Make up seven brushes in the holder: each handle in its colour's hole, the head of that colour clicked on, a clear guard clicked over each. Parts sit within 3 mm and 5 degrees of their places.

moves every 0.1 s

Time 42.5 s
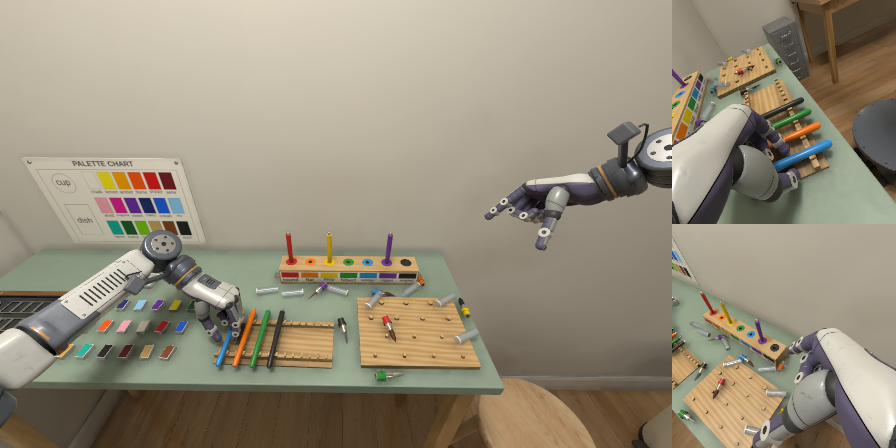C533 R584574361444579475470509595072t515488623i515606624m506544574r490540566l479539560e632556272 L441632343512594469401514503009t515470624i515436625m506457574r490459566l479461560e386590286

L500503500t500496500i500504500
Lt500496500i500504500
Li500503500
Lt500497500i500499500
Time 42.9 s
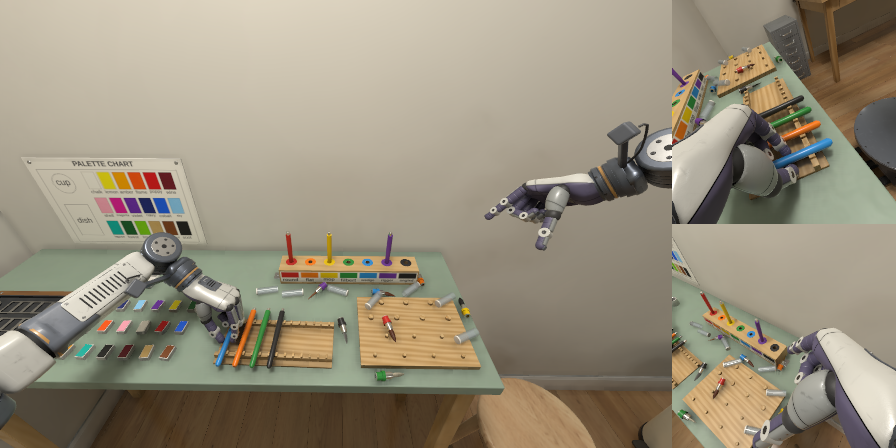C533 R584574361444579475470509595072t515488623i515606624m506544574r490540566l479539560e631556272 L441633343513594470401514503002t515465624i516439626m506457574r490459566l479461560e386591286

L500499500t500496500
L503493502
L508487504t500496500e502493507
L518482509504502499500t500499499i500503499
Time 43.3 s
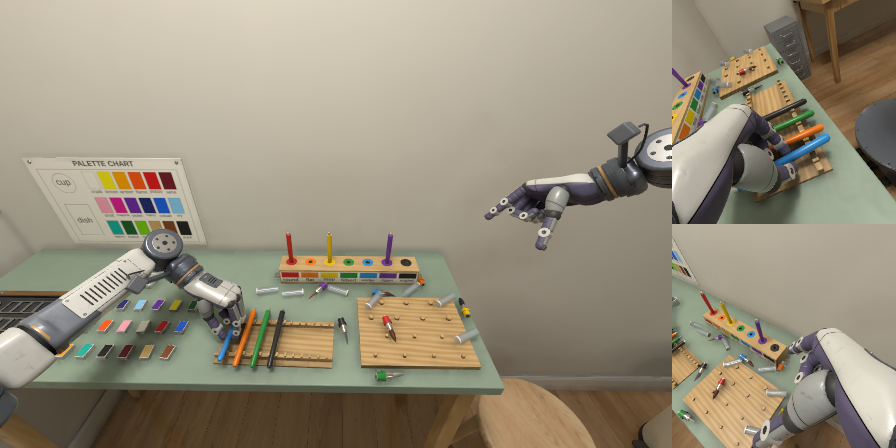C533 R584574361444579475470509595072t515488623i515606624m506544574r490540566l479539560e632556272 L443630344512594470401514503000t516462624i516438626m506457574r490459566l479461560e387589287

L526481512510503498500t500496498i501508498m500500499r500500498l500500499
L532481515515504496500t500492497i501512497m500500497r500500497l500500497
L533483515517504495500t501489497i502511497l501500497
L534484516519504494500m500500497r500500497
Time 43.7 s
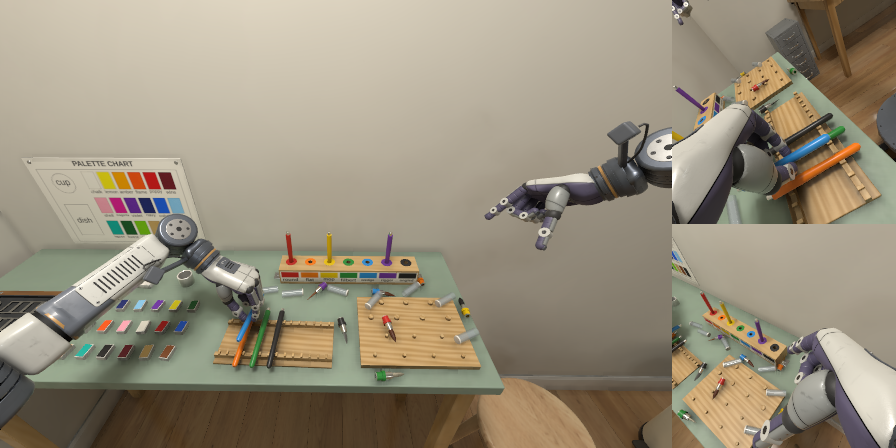C533 R584574361444579475470509595072t515488623i515606624m506544574r490540566l479539560e631556272 L455623350516598486402517511000t515462624i516441625m506457572r490459564l479461557e390589291

L534486516519504495500t501489496m500500497r500500497l501499497
L534488517519505495500t501489496m500500497r500500497
L535489517519505494500m500500497r500500497l500500498e511502509
L534490517519505494500m500500497r500500497l500500498
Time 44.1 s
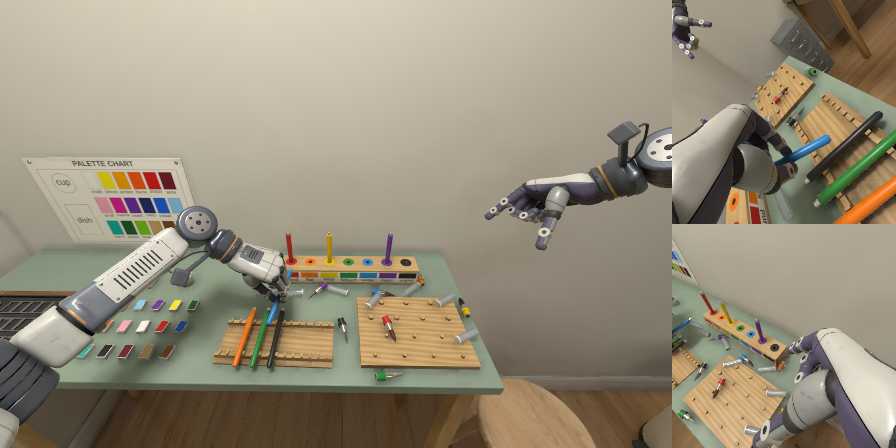C533 R584574361444579475470509595072t515488623i515606624m506544574r490540566l479539560e632556272 L468618358522597509404520521000t515462624i516441625m506457569r490459561l479460555e394590294

L534491518519504495500
L534492518519504495500m500500497r500499497l500499498
L534493518519504494500
L534493518520505494500
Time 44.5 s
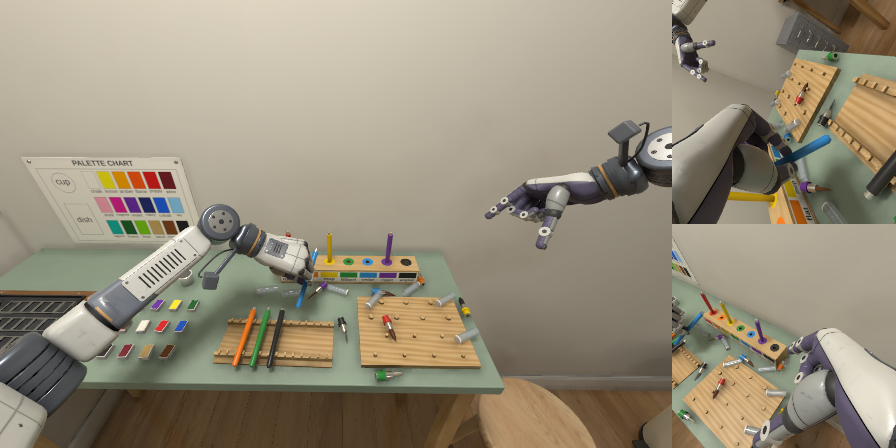C533 R584574361444579475470509595072t515488623i515606624m506544574r490540566l479539560e631556272 L484613367532588535408519534000t515462624i517441625m507456565r490459557l479460552e401592298

L533493519519505495500m500499498r499499499l500499499
L534494520519505495500
L534495520519504494500
L534496520519504494500
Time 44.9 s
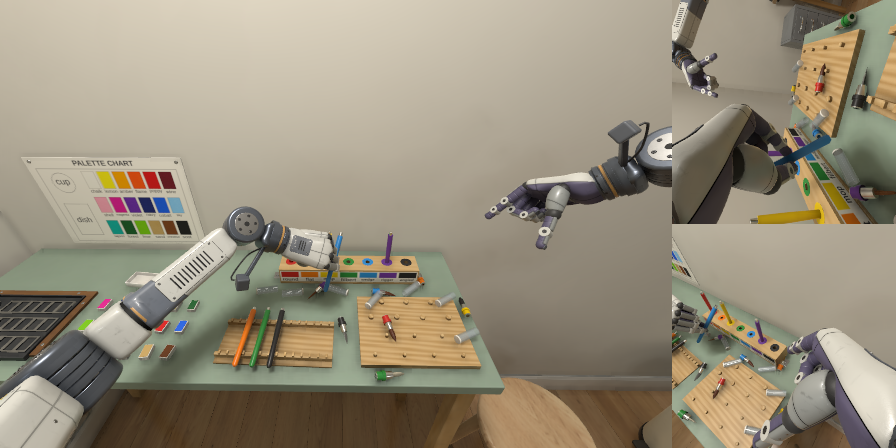C533 R584574361444579475470509595072t515488623i515606624m506544574r490540566l479539560e631556272 L498610376541573555412515545000t515462624i517441625m507455563r490458556l478459551e410596301

L533496521520504495500
L532498523519505495500e527505507
L531499524519505495500
L529501524519504495500
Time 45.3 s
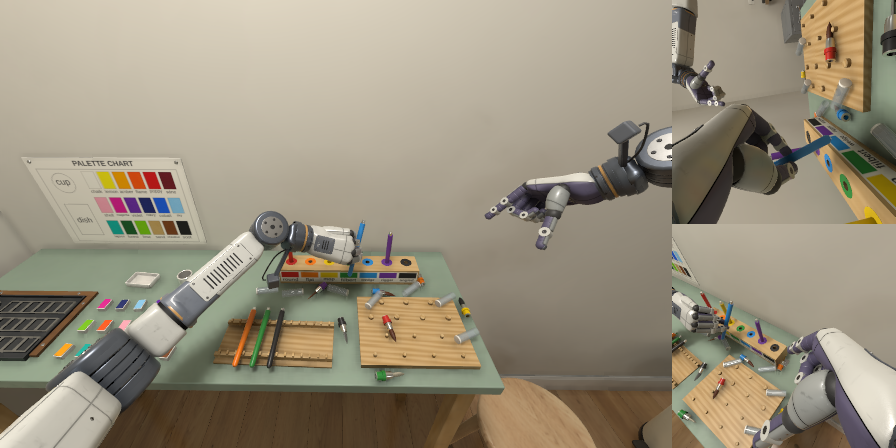C533 R584574361444579475470509595072t515488623i515606624m506544574r490540566l479539560e632556272 L512608386550553569416508554000t515462624i517441625m507455563r490458556l478459551e422598304

L526503524519504495500
L518505521516504495500t503489496r500499499
L510505516512503497500
L503504508506501498500
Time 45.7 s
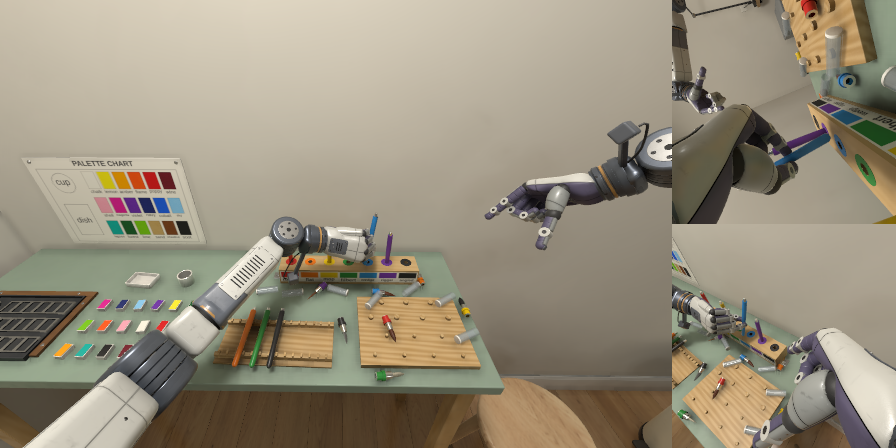C533 R584574361444579475470509595072t515488623i515606624m506544574r490540566l479539560e631556272 L520609394556534575419501559000t516462624i517441625m507455563r490458556l478459551e434601305

hold
hold
L500500500
hold
L498500497499500501500
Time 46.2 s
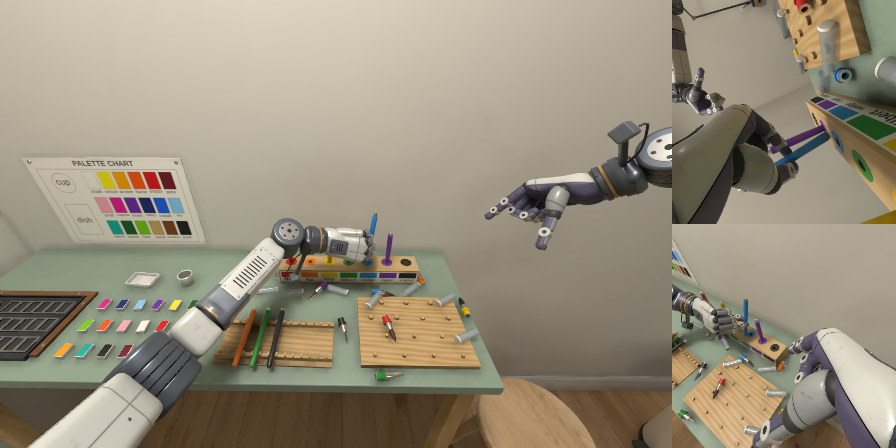C533 R584574361444579475470509595072t515488623i515606624m506544574r490540566l479539560e631556272 L521609395557531576420500560000t517462624i517440625m507455563r490457556l478459551e434601305

L494499491497499501500
L489499484493497502500
L485499479488495504500t501489497
L485499476485494506500
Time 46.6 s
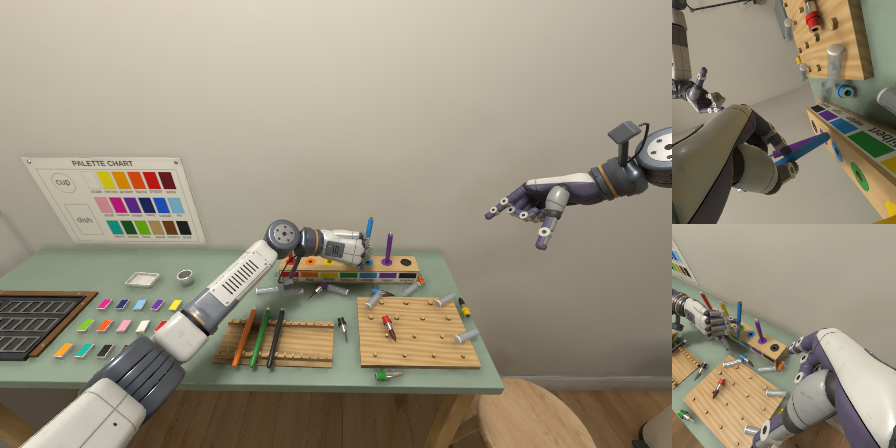C533 R584574361444579475470509595072t515488623i515606624m506544574r490540566l479539560e632556272 L517610390553540575417503556000t517462624i517441625m507455563r490457556l478459551e427602303

L485500475483493506500
L486501475482493506500e474488499
L486501475482493506500
L487502475482493506500
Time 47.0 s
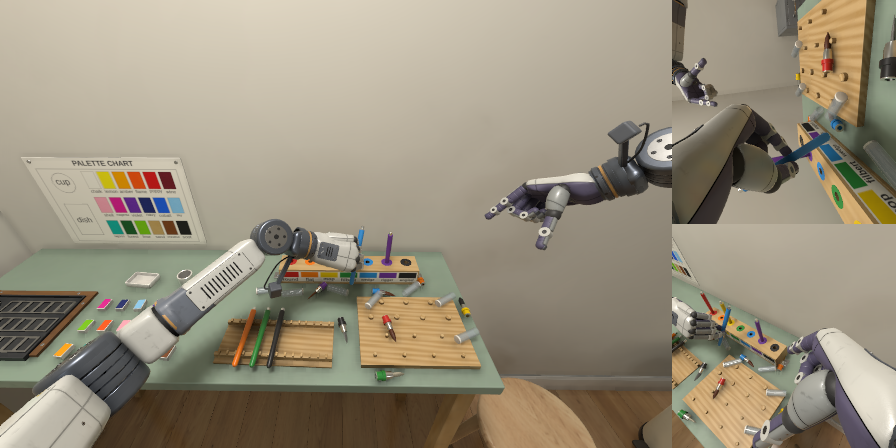C533 R584574361444579475470509595072t515488623i515606624m506544574r490540566l479539560e631556272 L510610379541562567412508546000t516462624i516440625m507455563r490457556l478459551e416598302

L488503475482493506500
L489504475482493506500
L488504476482493506500
L489506476482493506500
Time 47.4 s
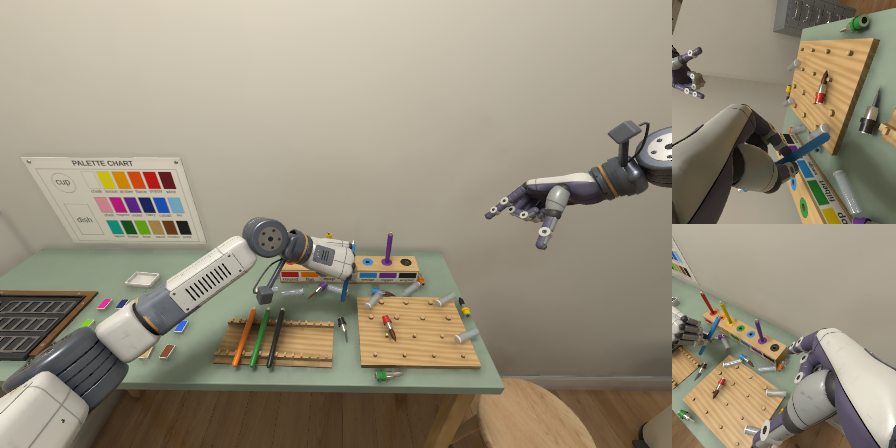C533 R584574361444579475470509595072t515488623i515606624m506544574r490540566l479539560e632556272 L505612369530578555407510536000t516462624i516440625m507455563r490457556l478459551e410594302

L489507477482492506500
L489508477482493506500
L489508477482493506500
L490509476481493507500
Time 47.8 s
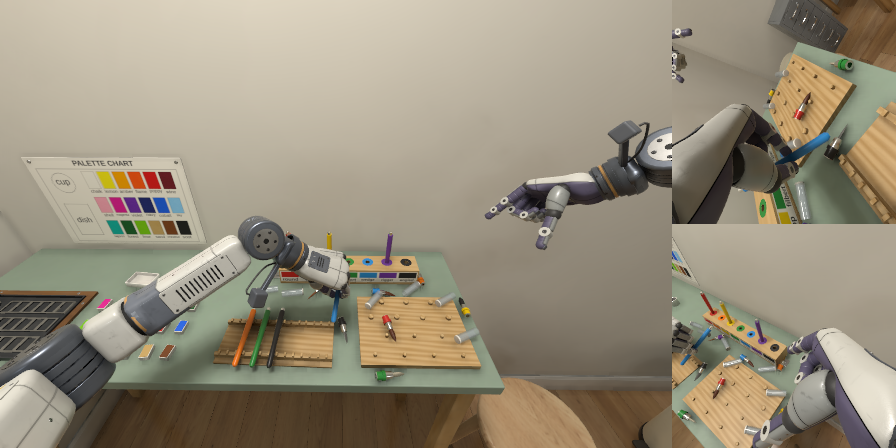C533 R584574361444579475470509595072t515488623i515606624m506544574r490540566l479539560e631556272 L499616358516593533403509522000t516462624i516440625m507455563r490457556l478459551e407592301

L490511477482493507500
L490513479482493506500
L491515479482493506500
L492517481484493506500
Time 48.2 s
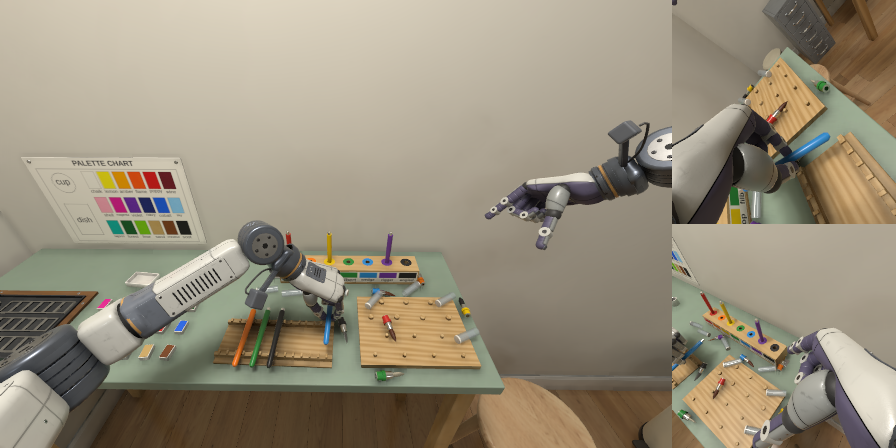C533 R584574361444579475470509595072t515488623i515606624m506544574r490540566l479539560e632556272 L495622347506599509401505510000t516462624i516440625m507455563r490457556l478459551e406592301

L492521483487494505500e496502496
L494521487491496503500
L496519491495499501500
L499514496
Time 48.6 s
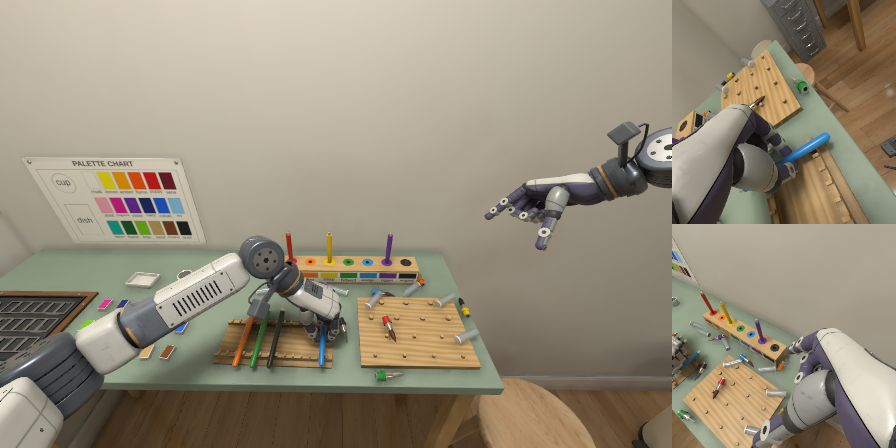C533 R584574361444579475470509595072t515488623i515606624m506544574r490540566l479539560e632556272 L492630341500600495400501504000t516462624i516440625m507455563r490457556l478459551e404594299

L500507499
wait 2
Lt500492497i500508497
Lt500497499i500503499
Lt500501500i500499500
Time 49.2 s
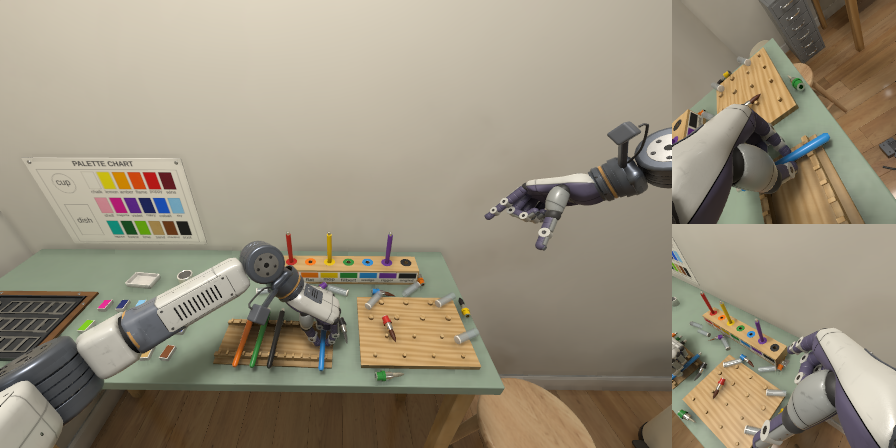C533 R584574361444579475470509595072t515488623i515606624m506544574r490540566l479539560e632556272 L492632341501600495400501504000t516462624i516440625m507455563r490457556l478459551e404595298

Lt501503500i501497500
Lt500505500i500495500
Lt500509500i500494500m500499503r500500503l500500503
Lt499507500i499498500m500502507r500501503l500501503
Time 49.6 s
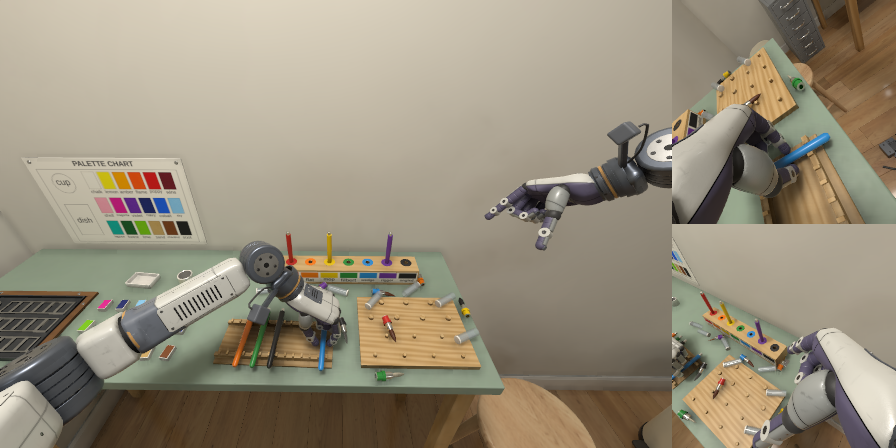C533 R584574361444579475470509595072t515488623i515606624m506544574r490540566l479539560e632556272 L492632341501600495400501504008t516467624i516434625m507455564r490457556l478459552e404595298

Li499501500m500501508r500502507l501502506
L500499500m500502505r500501503l500501504
L500493500497500500500m500501503r500500502l500500503
L500486501493499501500m500500502r500500502l500500502
